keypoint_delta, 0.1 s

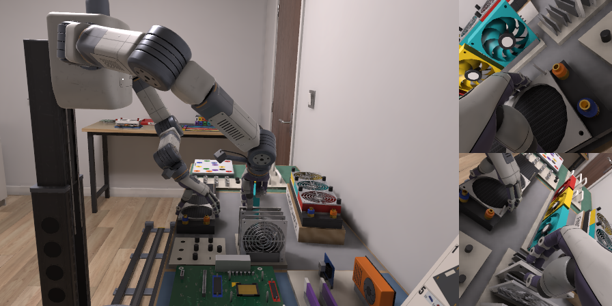R 66 368 919, 0 100 0, -4 0 100, 13, tips 15 33 124, 24 61 125, 6 61 125, -10 40 66, -21 39 60. L -92 467 1089, 0 100 4, -100 0 2, 96, tips 15 20 119, 21 -113 120, 4 -111 123, -12 -110 120, -28 -104 102. Base. Camera 1299, 1 22 97, 100 -3 0

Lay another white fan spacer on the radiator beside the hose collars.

R500500500500500509501500491t500505500i500495500m500496500r500500500l500500500 L500502500499499501499500501t500501499i500499499m500499499r500499499l500499499 B500500500
